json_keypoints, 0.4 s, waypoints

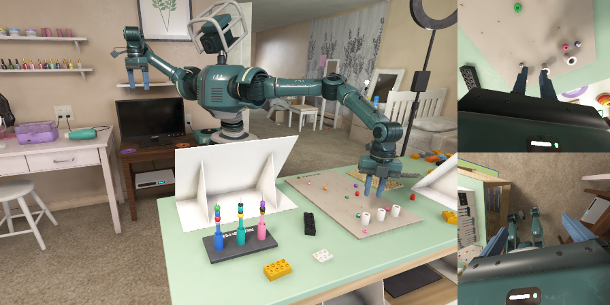R 376 -177 404, 0 0 -100, 0 -100 0, 110. L 111 751 96, 0 -1 -100, -37 93 -1, 24. Base. Camera 959 866 504, -70 -62 -35, -66 75 -1
{"right": {"points": [376.4, -177.5, 524.0, 376.4, -112.4, 404.1, 376.4, -242.4, 403.9]}, "left": {"points": [110.4, 752.1, 215.7, 102.5, 771.3, 95.5, 118.7, 730.1, 96.0]}, "base": [0.0, 0.0, 0.000]}

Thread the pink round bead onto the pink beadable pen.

{"right": {"points": [376.7, -177.4, 523.9, 376.6, -112.3, 403.9, 376.7, -242.3, 403.9]}, "left": {"points": [38.8, 795.7, 177.2, 22.9, 810.2, 57.1, 54.3, 779.0, 57.3]}, "base": [0.2, 0.0, 0.000]}
